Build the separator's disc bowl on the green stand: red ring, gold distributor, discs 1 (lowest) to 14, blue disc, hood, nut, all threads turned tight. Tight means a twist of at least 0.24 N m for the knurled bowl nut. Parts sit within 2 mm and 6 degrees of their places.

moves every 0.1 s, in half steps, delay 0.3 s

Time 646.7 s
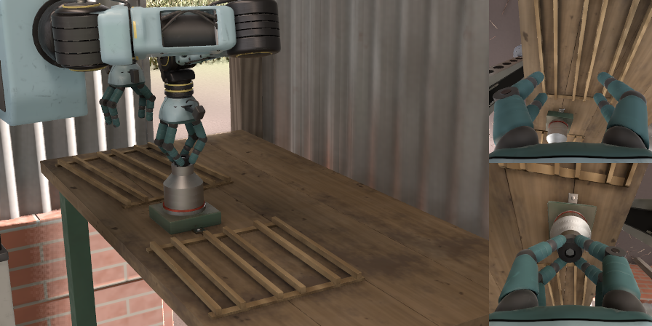C517 R463618630500600501416500446011t519486630i519513630m481512630r481487630e500544565 L425612697500600500577500564076t519546631i519454631m481454631r481546632e352544714

R502498494500536500500i501482492m501483492r501518491
R498498496500490500500t499512495i501482492m501483492r501517491
Ri501482492m501483492r501517492
Ri502482491m502482491r501517491
Ri502482491m502484492r502517491
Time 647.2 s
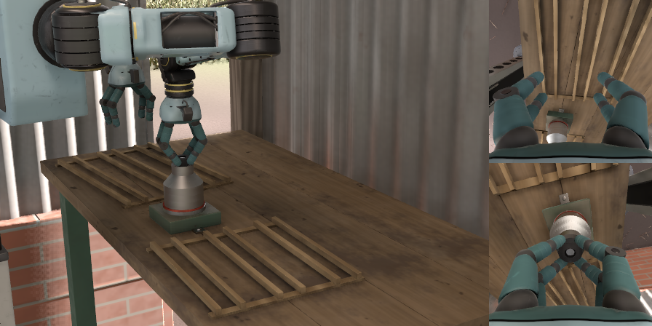C517 R463618630500600501404500473011t519486630i519513630m481513630r481488630e500545565 L425612697500600500577500564076t519546631i519454631m481454631r481546632e351544714

Ri502481491m502484492r502518491
R501498496503504500500i502481491m502484492r502518491
R501498496502514501500i502481492m502484493r502518491
R501498496500520500500i502481492m502484493r502518491
R500498497500518500500i502482492m502484492r502518491
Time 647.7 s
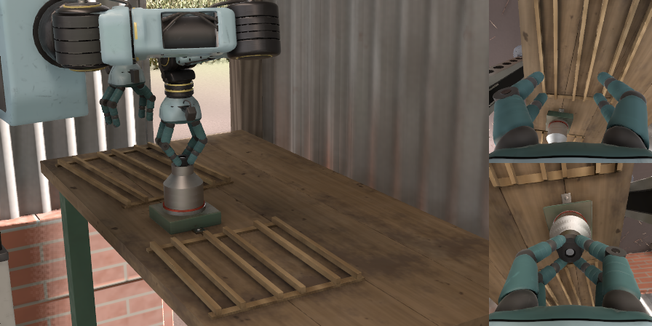C517 R463618630499600501407500463011t519486630i519514630m481511630r481488630e500545565 L425612697500600500577500564076t519546631i519454631m481454631r481546632e351544714

Ri502482492m502483492r502517491
Ri502482491m502483491r502517491
Ri502482491m502483491r502517491
Ri502482491m502482491r502517491
R498498496i502482492m502483492r502517491
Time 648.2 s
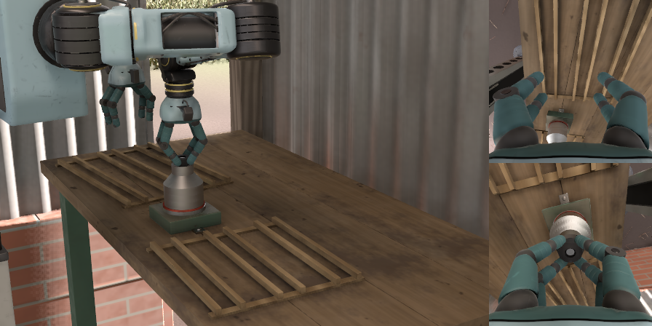C517 R463618630499600501404500472011t519486630i519513630m481512630r481488630e500545565 L425612697500600500577500564076t519546631i519454631m481454631r481546632e351544714

Ri502482492m502483492r502517491
Ri502482492m502483492r502517491
Ri502482492m502483492r502517491
Rt500507497i501489495m501489495r501511495
R498500496t500501499i500498499m500498499r500502499
Rt500498500i500502500m500502500r500498500
Rt500497500i500504500m500504500r500497500
R501490496t500493500i500509500m500509500r500491500
R504468495t500482501i500520501m500520501r500480501
R518448491m500516501r500478500
R548440485t500491501i500511501r500488501
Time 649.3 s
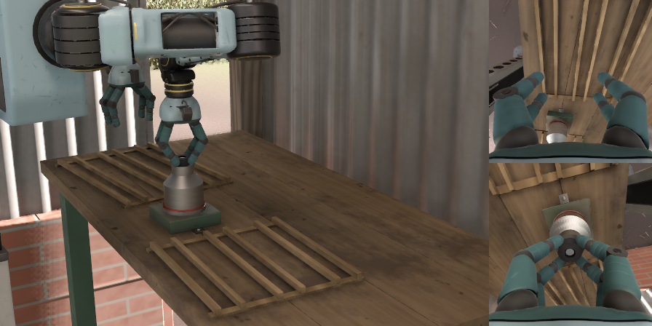C517 R463618630499600501404500473018t519482630i519516630m481516630r481484630e500545565 L425612697500600500577500564076t519546631i519454631m481454631r481546632e351544714

R584444476i500503500r500497500
R619454469t500501500
R643462462
R655468459
R648472459
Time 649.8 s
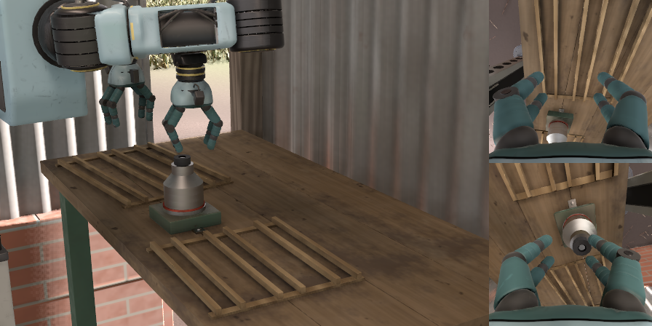C517 R471609628499600502404500473050t519466631i519533631m481532631r481466631e501541560 L425612697500600500577500564076t519546631i519454631m481454631r481546632e351544714

R625476465
R590482473
R552490484e499494489
Re500494497
hold
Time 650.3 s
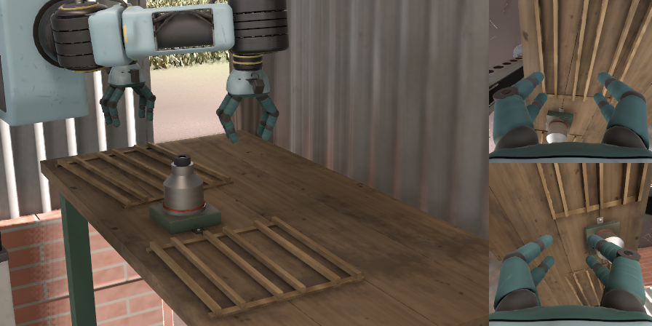C517 R500603621499600502404499473049t519467631i519533631m481533631r481466631e502539545 L425612697500600500577500564076t519546631i519454631m481454631r481546632e351544714

hold
hold
hold
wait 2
R497498500
hold
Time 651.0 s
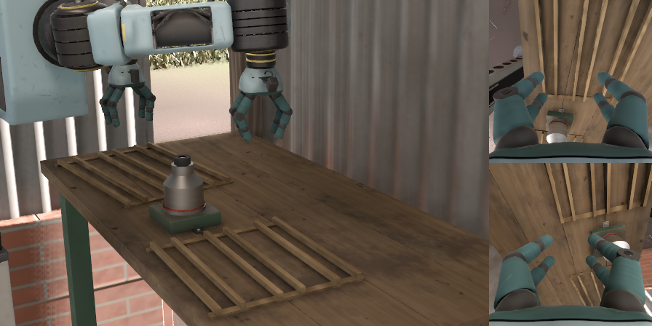C517 R505602620499600501404500473049t519467631i519533631m481533631r481467631e502538543 L425612697500600500577500564076t519546631i519454631m481454631r481546632e351544714

hold
hold
hold
hold
hold
hold
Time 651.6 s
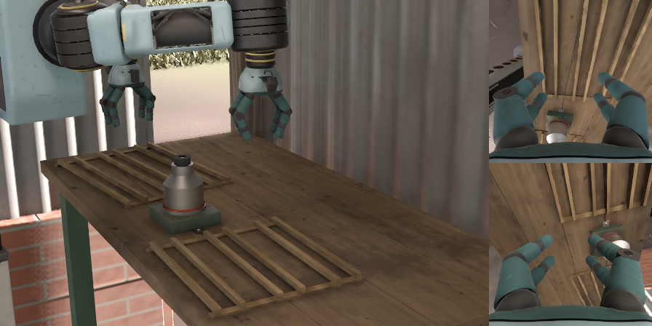C517 R504602620499600501404500473049t519467631i519533631m481533631r481467631e502538543 L425612697500600500577500564076t519546631i519454631m481454631r481546632e351544714

hold
hold
hold
hold
hold
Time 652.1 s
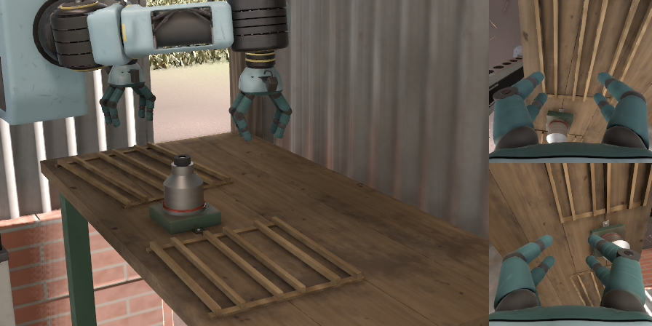C517 R504602620499600501404500473049t519467631i519533631m481533631r481467631e502538543 L425612697500600500577500564076t519546631i519454631m481454631r481546632e351544714

done
